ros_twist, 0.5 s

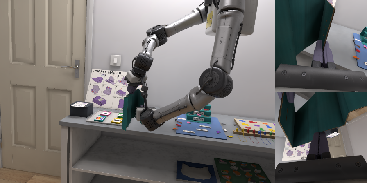R 443 104 1014, 36 -34 -87, 69 73 0, 1. L 373 109 920, 33 -95 0, -95 -33 0, 1. Base. Camera 232 1318 1250, 14 -97 -19, -99 -16 7

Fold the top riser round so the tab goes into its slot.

right_twist: {linear: {x: 0.076, y: -0.049, z: -0.001}, angular: {x: 0.00, y: 0.00, z: 0.00}}
right_gripper: {position: 0.000}
left_twist: {linear: {x: 0.000, y: 0.000, z: 0.000}, angular: {x: 0.00, y: 0.00, z: 0.00}}
left_gripper: {position: 0.000}
cmd_vel: {linear: {x: 0.000, y: 0.000}, angular: {z: 0.000}}
